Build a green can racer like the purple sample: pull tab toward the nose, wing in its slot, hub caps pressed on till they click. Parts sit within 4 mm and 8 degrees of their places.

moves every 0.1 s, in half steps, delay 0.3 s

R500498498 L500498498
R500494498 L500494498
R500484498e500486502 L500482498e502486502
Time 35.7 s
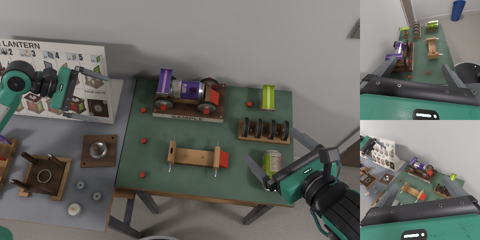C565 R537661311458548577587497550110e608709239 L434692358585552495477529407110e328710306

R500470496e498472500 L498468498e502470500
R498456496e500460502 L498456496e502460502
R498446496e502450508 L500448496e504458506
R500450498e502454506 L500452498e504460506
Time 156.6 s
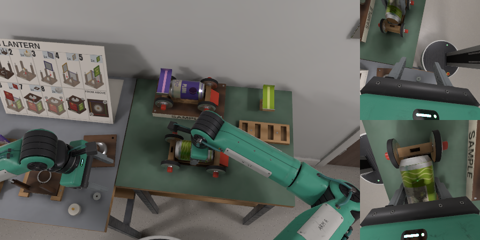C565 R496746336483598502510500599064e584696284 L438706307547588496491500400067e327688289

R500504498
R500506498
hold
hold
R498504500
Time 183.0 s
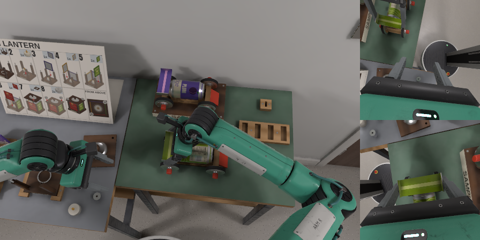C565 R476735337453588503511503599099e579700285 L438705307547588496491500400067e327688289

R500504504
R502504504
R504504504
R504504504
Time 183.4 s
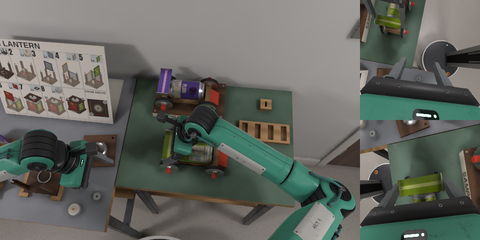C565 R475735338452588502511503599099e579700286 L438705307547588496491500400067e327688289

R504504504
R506504502
R508504502
R508504502
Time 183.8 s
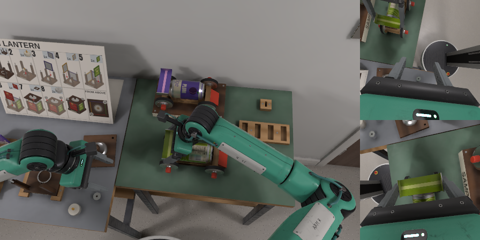C565 R475735338452588503511503599099e579700286 L438705307547588496491500400067e327688289

hold
R506504500
R508506498
hold
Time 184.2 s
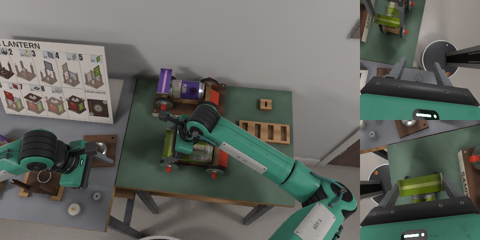C565 R476735339451587503511503599099e580699285 L438706307547588496491500400067e327688289

R508504496
R510504497
R508506496
R506506496
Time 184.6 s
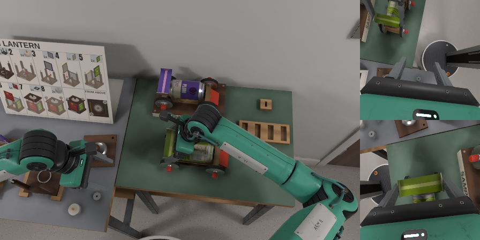C565 R476735339451587503511503599099e580699285 L438706307547588496491500400067e327688289

R506504494
R506504492
R504506492
R502506492
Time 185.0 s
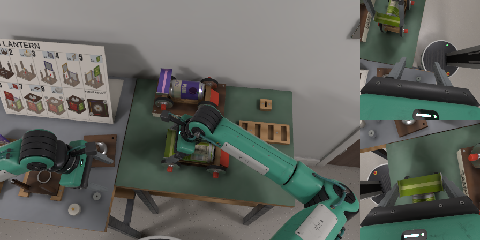C565 R477735339451587504511502599099e581699284 L438705307547588496491500400067e327688289

hold
R501506490
R499506488
hold
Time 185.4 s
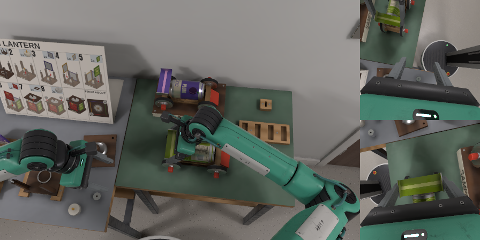C565 R477735338451587504511501599099e581699284 L438706307547588496491500400067e327688289

R496504492
R494504492
R492506492
R490504495
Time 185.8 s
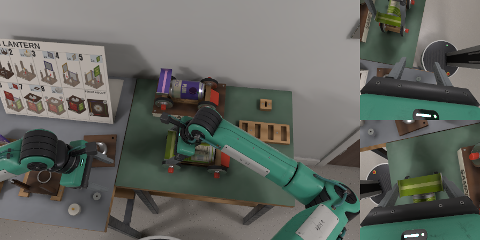C565 R477735337452588505511501599099e581699284 L438706307547588496491500400067e327688289

R492504498
R494504500498502500500
R494504500500504500500
R496504500500502502500
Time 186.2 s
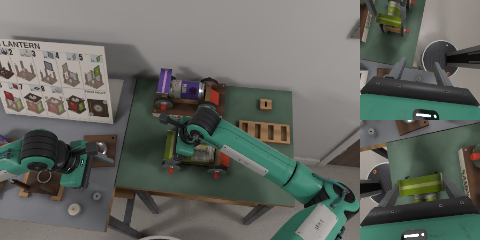C565 R477735337453588504511502599099e580699285 L438705307547588496491500400067e327688289

R496504500500496502500
R498504500500492500500
R498504500502496500500
R500504502502504500500
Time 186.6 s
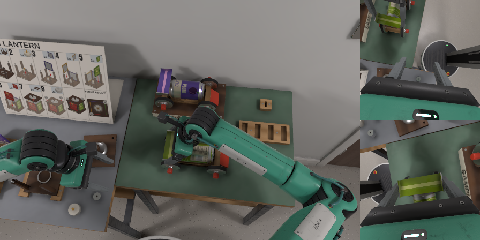C565 R476735337453588504512503599099e580699285 L438705307547588496491500400067e327688289

R500504502502508500500
R500504500502504500500
R502504500502498500500
R502504500502494500500
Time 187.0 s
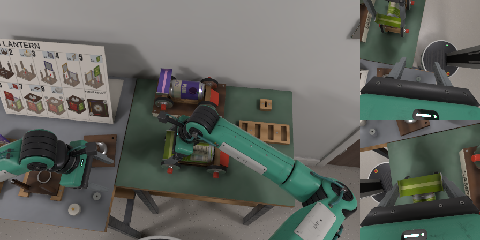C565 R476735337453588502511503599099e580699285 L438705307547588496491500400067e327688289

hold
R502504500502502498500
R502504500502506498500
hold
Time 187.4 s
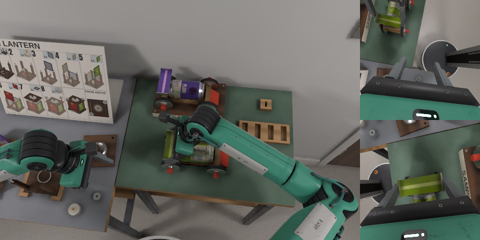C565 R476735337452588502510503599099e580699285 L438705307547588496491500400067e327688289

R502504498500500498500
R502504498500494498500
hold
R500506500500500498500
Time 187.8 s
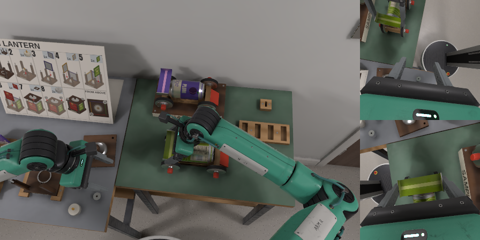C565 R476735337452588503512503599099e580699285 L438705307547588496491500400067e327688289

R500504500502506498500
R500504498502508498500
R500504500500502500500
hold
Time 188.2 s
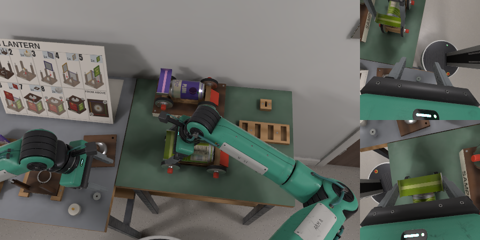C565 R476735337452588502509503600099e580699285 L438706307547588496491500400067e327688289

hold
R500498498500500500500
hold
hold
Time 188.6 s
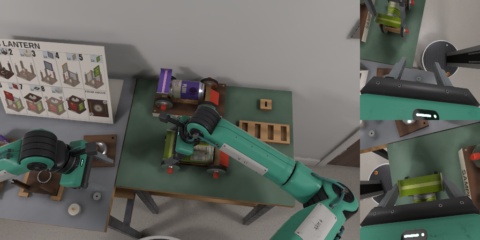C565 R477735338452588503512503599099e580699285 L438705307547588496491500400067e327688289

hold
hold
R500498498500500500511
hold
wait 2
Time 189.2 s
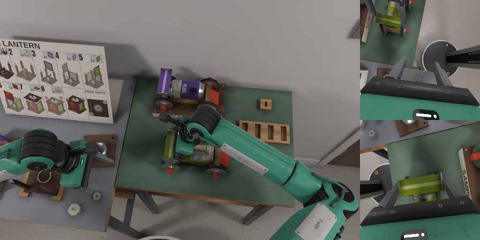C565 R477735337452588503512503599099e580699285 L438705307547588496491500400067e327688289

R498494498502498498500
R498484498
R504468498
R514448497
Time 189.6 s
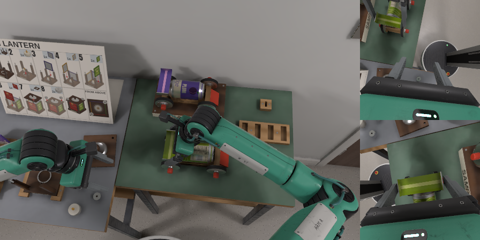C565 R477735338452588503512504599110e580699285 L438705307547588496491500400067e327688289

R534440496
R562442495500500498500
R583454493500500496500
R595464493500500496500
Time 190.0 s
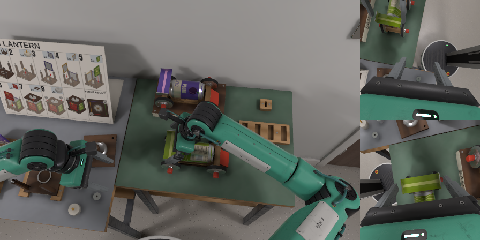C565 R478728337453588503511503599110e582696286 L438706307547588496491500400067e327688289

R601472494498498496500
R605478494498500496500
R605484494498500496500
R605486492
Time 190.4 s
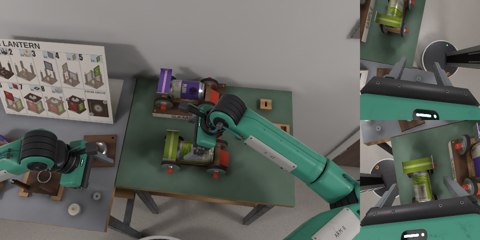C565 R495718337455589503511502599110e593685279 L438706307547588496491500400067e327688289

R605486494500500496500
R605490494500500494500
R597492493
R580494494
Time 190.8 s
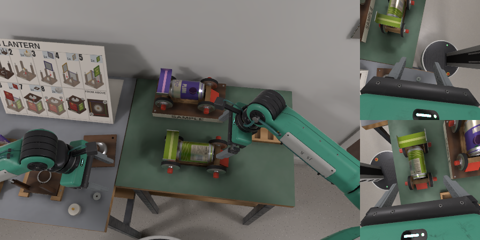C565 R519715336457590502511503599110e605670266 L438706307547588496491500400067e327688289

R556496495
R528496496
R510496499500500498500
R502498498
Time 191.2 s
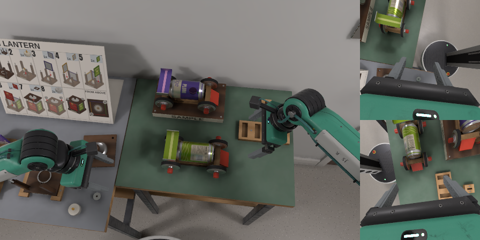C565 R540713336459591502511502599110e612655255 L438705307547588496491500400067e327688289

hold
hold
hold
hold
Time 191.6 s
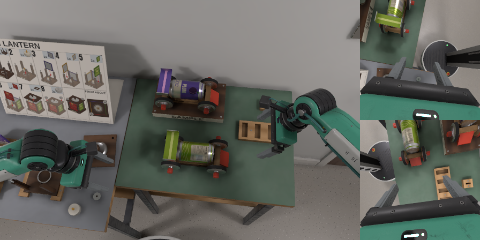C565 R544713336460591502511503599110e612652253 L438706307547588496491500400067e327688289

hold
hold
hold
hold
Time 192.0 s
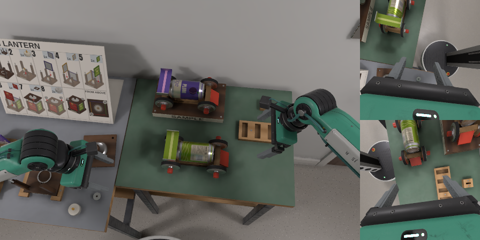C565 R544713335460591502511503599110e612652253 L438706307547588496491500400067e327688289

hold
hold
hold
hold
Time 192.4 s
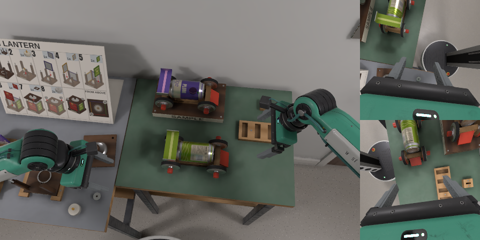C565 R544713335460591502511503599110e612652253 L438706307547588496491500400067e327688289

done
